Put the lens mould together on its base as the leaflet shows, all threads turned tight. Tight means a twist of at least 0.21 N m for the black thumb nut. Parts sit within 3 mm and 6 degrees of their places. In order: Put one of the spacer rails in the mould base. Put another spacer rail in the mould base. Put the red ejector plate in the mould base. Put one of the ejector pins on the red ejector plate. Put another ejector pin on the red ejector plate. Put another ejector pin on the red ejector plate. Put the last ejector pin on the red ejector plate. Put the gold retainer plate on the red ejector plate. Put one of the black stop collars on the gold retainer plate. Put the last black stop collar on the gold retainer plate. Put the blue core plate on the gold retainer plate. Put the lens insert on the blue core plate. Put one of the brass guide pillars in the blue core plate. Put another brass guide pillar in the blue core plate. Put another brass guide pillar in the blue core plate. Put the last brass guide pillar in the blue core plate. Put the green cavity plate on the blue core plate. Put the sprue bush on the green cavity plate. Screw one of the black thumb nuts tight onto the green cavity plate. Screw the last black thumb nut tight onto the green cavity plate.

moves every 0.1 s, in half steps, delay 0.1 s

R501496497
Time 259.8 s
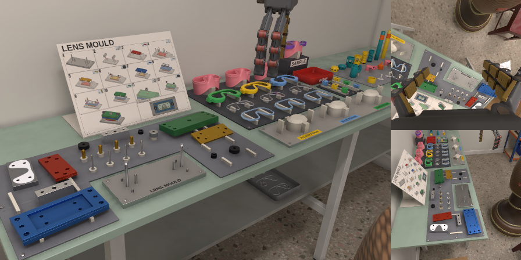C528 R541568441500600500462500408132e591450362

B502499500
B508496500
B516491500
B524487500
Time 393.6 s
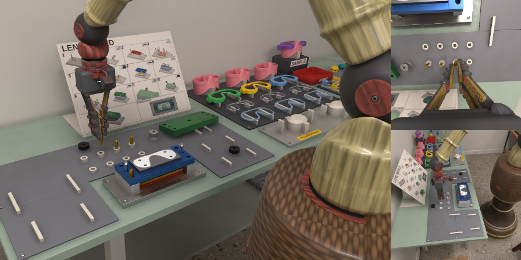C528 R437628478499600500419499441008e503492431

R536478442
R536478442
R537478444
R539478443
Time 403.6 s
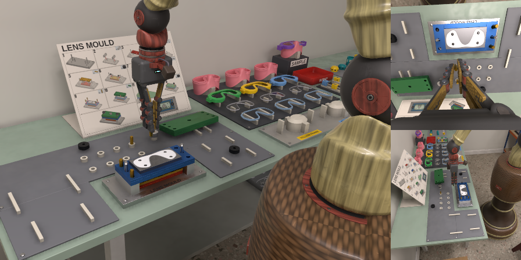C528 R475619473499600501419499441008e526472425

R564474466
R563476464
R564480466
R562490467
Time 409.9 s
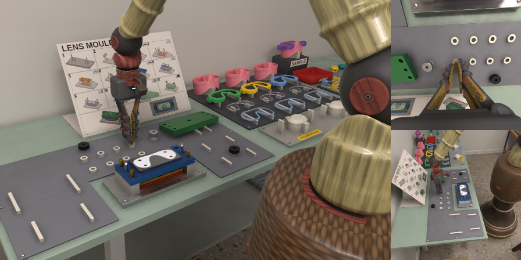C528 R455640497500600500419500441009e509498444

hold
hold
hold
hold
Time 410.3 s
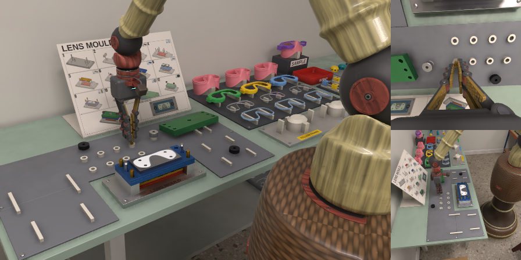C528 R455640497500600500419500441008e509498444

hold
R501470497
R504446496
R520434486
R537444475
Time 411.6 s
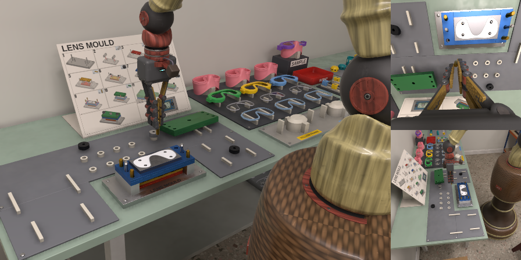C528 R477621482499600501419499441008e527475429

R551498463
R541516471
R522530482
R508532494
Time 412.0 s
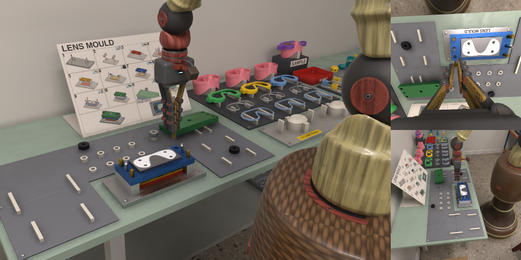C528 R489622474499600500419500441008e532471426

R502520499
hold
hold
hold
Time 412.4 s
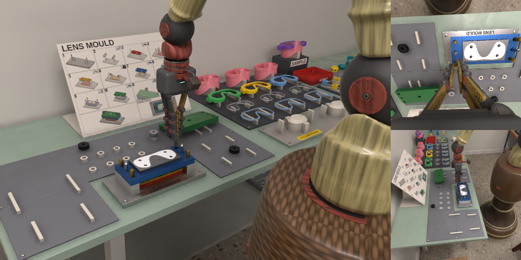C528 R489626474500600500419500441008e531473427

hold
hold
R499504498
R499510498500498500500
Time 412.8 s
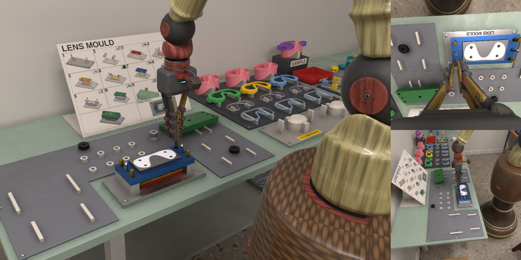C528 R489626474500600500419500441008e531473427

R501514497
R501512497
R501512497
R501510497
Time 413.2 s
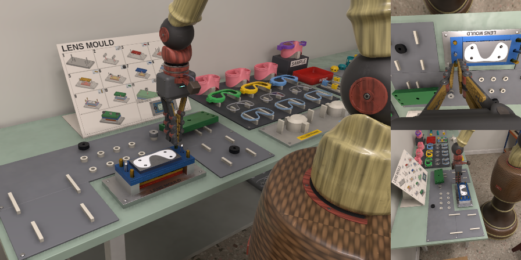C528 R489629474500600500420500440008e530475428

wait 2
R501498497
hold
R501498497500500500512
hold
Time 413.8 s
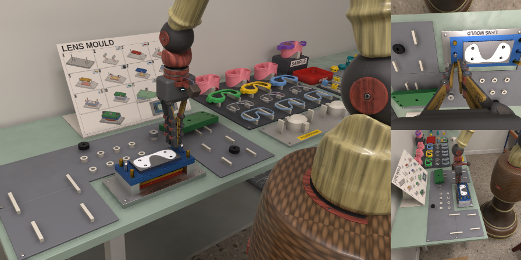C528 R489631474500600500420500440008e529476429

hold
hold
hold
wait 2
R502496499
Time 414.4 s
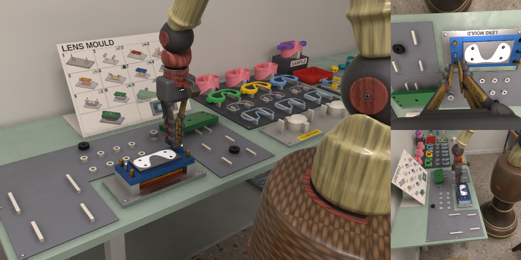C528 R489631474500600500420500440019e529476429

hold
hold
hold
R501472502
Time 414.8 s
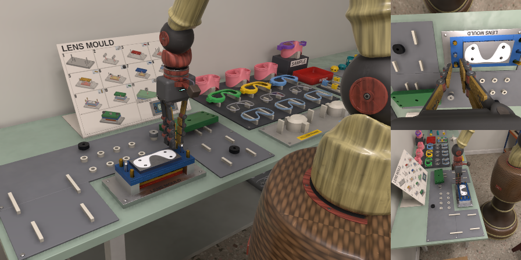C528 R489631474500600500420500440021e529476429

R504452512500492500540
R509464545497464499540
R516494577495438498540
R515512598494426496540
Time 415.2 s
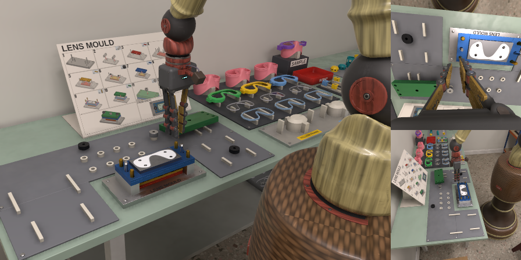C528 R490625480500600499432499427021e532473429

R516516599494422496540
R517514597493422499540
R518512594494422501540
R517512592494422501540
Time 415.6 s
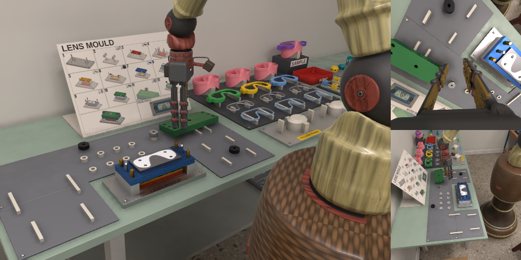C528 R494629505504600493491494401049e531485447

R517514592494424501540
R515514593495424503539
R516514590493426504500
R514514573495440503500
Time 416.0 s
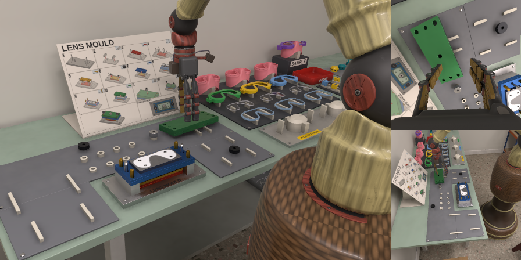C528 R497632523507599490540488409080e530494457

R510514551496458502500
R505506524498478501500
R502500504503492501500
hold
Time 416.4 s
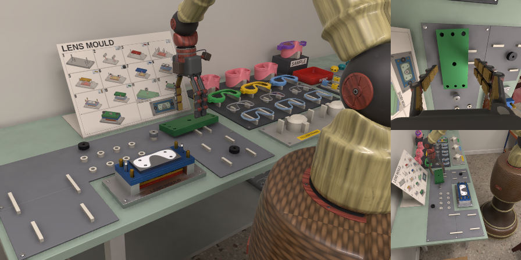C528 R499635533509599488563486424097e530504465

hold
R500518500
R498540501
R501546497
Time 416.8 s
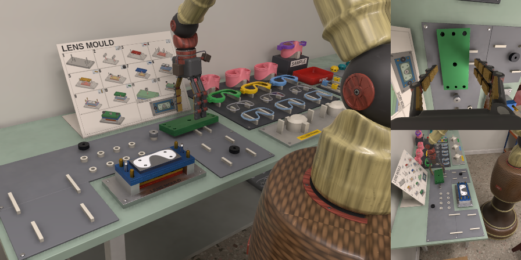C528 R498638533509599490564487424097e530504465

R502532495
R504516494
hold
hold
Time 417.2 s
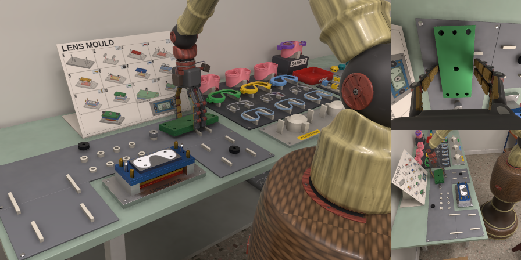C528 R498645533509599490563487424097e529509467

R501496497502500499473
hold
hold
hold
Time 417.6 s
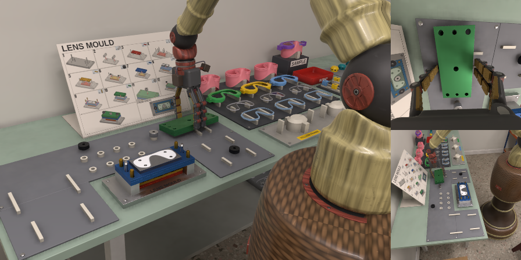C528 R498645533509599490563487424097e529509467

hold
hold
hold
hold
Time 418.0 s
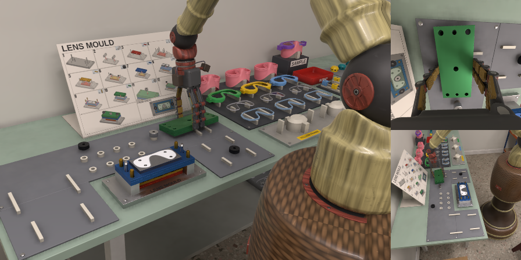C528 R498645533509599490563487424084e529509467

hold
hold
hold
hold
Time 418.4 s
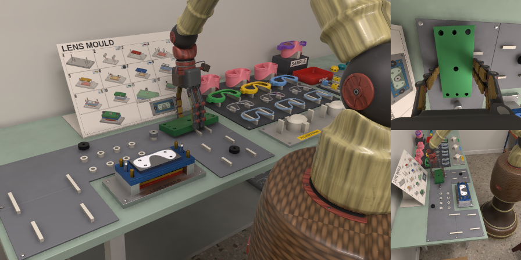C528 R498645533509599490563487424084e529509467

R497472481501502502500
R490452458
R481440431504502503500
R476442407504502503500
